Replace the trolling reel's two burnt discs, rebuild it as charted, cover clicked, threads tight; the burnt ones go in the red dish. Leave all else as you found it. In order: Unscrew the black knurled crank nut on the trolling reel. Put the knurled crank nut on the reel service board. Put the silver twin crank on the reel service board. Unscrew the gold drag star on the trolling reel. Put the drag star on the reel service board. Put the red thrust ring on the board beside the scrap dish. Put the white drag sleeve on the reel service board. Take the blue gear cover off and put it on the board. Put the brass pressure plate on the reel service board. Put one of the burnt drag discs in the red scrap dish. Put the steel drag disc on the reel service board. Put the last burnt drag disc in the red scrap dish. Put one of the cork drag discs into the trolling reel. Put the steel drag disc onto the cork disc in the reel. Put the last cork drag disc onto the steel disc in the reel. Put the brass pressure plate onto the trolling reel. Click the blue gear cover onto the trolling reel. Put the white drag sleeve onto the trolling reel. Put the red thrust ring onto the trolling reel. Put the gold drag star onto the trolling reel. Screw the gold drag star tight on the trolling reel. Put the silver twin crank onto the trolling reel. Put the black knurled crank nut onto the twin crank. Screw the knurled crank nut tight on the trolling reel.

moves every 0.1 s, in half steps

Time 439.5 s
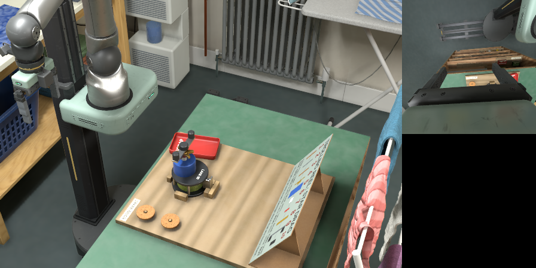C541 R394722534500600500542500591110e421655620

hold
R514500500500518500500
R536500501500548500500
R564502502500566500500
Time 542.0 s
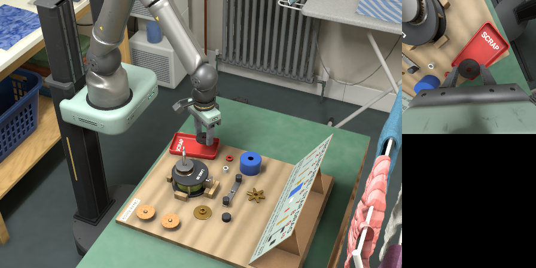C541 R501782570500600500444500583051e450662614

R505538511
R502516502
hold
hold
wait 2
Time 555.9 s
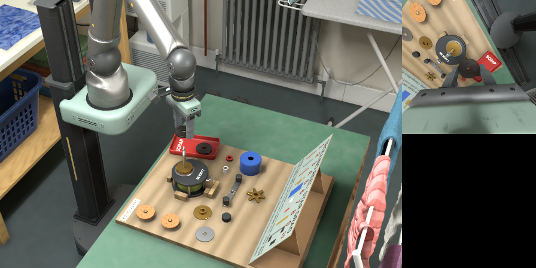C541 R486758551500600500444500583051e438658616

R500562579
R500568575
R499572566
R500576559
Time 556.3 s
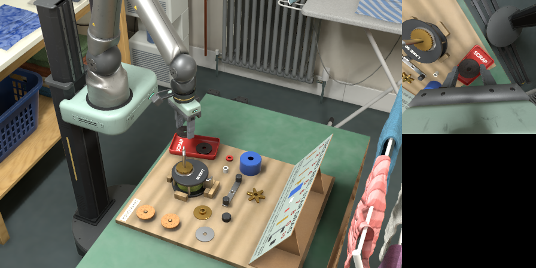C541 R486773568500600500444500583051e438658619

R501570542
R501554524500498500500
R499532510
R498514502
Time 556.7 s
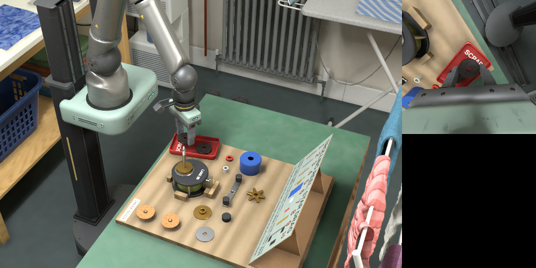C541 R486785574500600500443500582051e443659616

R500502500
hold
hold
hold
R500512498
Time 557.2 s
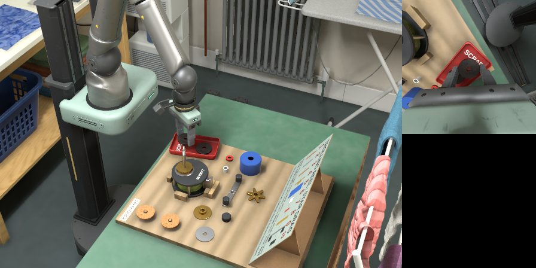C541 R486786574500600500443500582051e443659616

R500524500
R500530500
R500528500
R500520500
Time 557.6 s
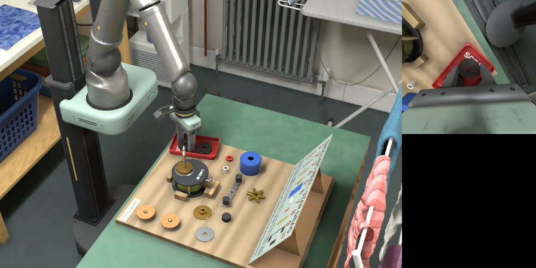C541 R486792574500600500443500582051e446661613

R500510500502500500510
R500504500500500500507
hold
hold
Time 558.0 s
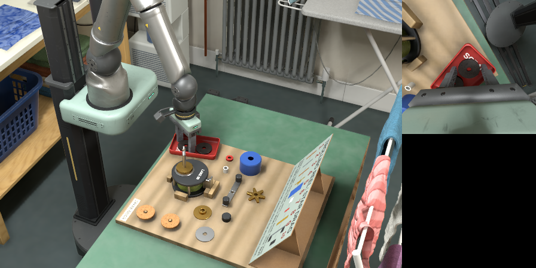C541 R486793574500600500443500582058e447662612

hold
hold
R500474500
R500446498500500500505
R499420492
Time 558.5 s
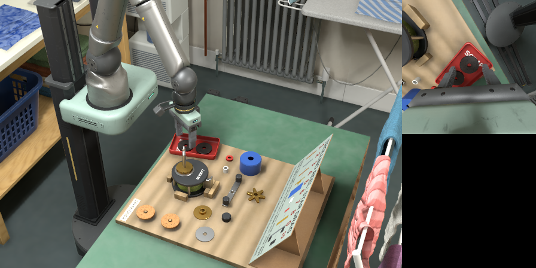C541 R486785574500600500443500582063e444660615

R499404480
R495400463
R493408447
R491424428
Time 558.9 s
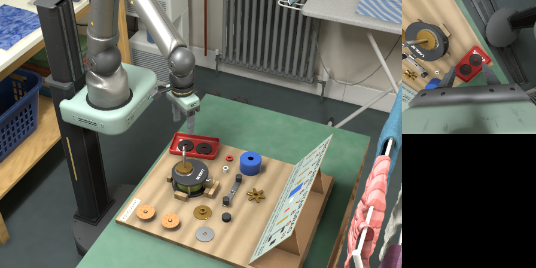C541 R485763564500600500443500582063e434656621

R489438414
R486456403
R487470397
R488486394
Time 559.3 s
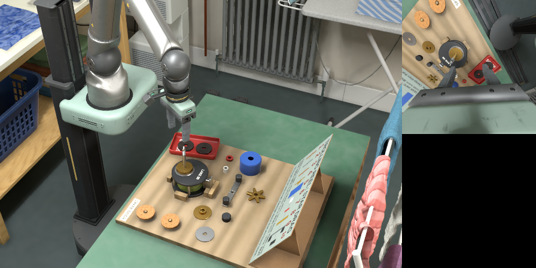C541 R482754543500600500443500582063e437659614

R488498392500502500500
R486510393e537534432
R486522393
R487534397
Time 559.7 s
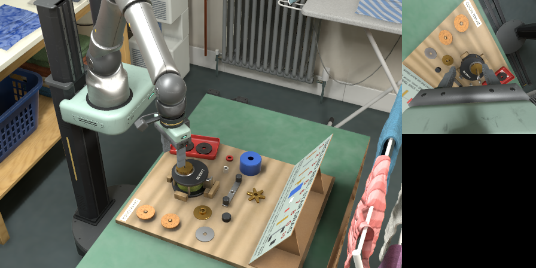C541 R479757519499600501444499583063e445666598

R487546401
R490558410
R492570420
R492584434
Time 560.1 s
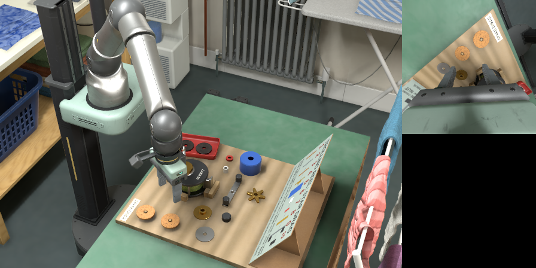C541 R477771500499600501444499583063e449679581

R494590453
R497576473
R500554488
R500526498
